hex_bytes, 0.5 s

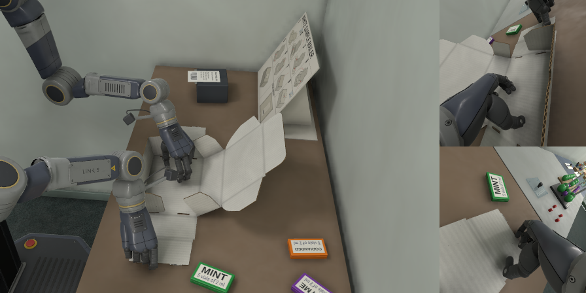R -139 893 700, -6 99 16, 37 17 -91, 31, tips 16 17 107, 15 80 108, 6 44 75, -10 40 66, -22 39 59. L -92 879 985, 1 100 0, -61 1 79, 61, tips 17 -6 124, 24 -82 125, 7 -82 125, -10 -40 65, -21 -39 58. Base. Camera 895, 3 62 78, 100 -4 0

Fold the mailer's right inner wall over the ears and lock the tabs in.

8067E8785800800800D6C80080080080D7E37F3800800800800800800800800800800800800800800800640800800800800800800800800800800800800800800800800800800
